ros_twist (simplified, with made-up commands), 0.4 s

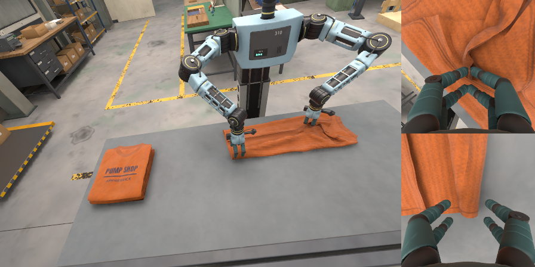R 475 -229 862, 0 0 -100, 100 6 0, 59, tips 19 -38 131, 19 38 131, -19 38 131, -19 -37 131. L 325 217 836, -19 15 -97, 78 -58 -24, 0, tips 18 10 129, 19 -6 127, -19 -5 127, -19 5 128. Base. Camera 1087 -351 1635, -70 -6 -71, 6 99 -13

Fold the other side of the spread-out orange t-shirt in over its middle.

right_twist: {linear: {x: 0.000, y: 0.000, z: 0.000}, angular: {x: 0.00, y: 0.00, z: 0.00}}
right_gripper: {position: 0.059}
right_thumb: {thumb_x: 0.000, thumb_y: 0.000, thumb_z: 0.000}
right_index: {index_x: 0.000, index_y: 0.000, index_z: 0.000}
right_middle: {middle_x: 0.000, middle_y: 0.000, middle_z: 0.000}
right_ring: {ring_x: 0.000, ring_y: 0.000, ring_z: 0.000}
left_twist: {linear: {x: -0.001, y: -0.004, z: -0.006}, angular: {x: -0.04, y: -0.05, z: 0.00}}
left_gripper: {position: 0.000}
left_thumb: {thumb_x: 0.000, thumb_y: -0.003, thumb_z: 0.000}
left_index: {index_x: 0.000, index_y: 0.000, index_z: 0.000}
left_middle: {middle_x: 0.000, middle_y: 0.000, middle_z: 0.000}
left_ring: {ring_x: 0.000, ring_y: 0.000, ring_z: 0.000}
cmd_vel: {linear: {x: 0.000, y: 0.000}, angular: {z: 0.000}}
